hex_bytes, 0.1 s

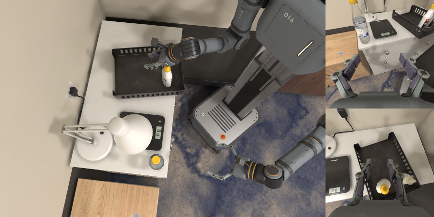R -53 916 501, -65 74 19, 30 1 95, 43. L 199 985 97, -82 47 33, 37 0 93, 102. Camera 2077, 0 95 30, 100 0 0

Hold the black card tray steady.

79679285181174178EA118008008008008008000A3
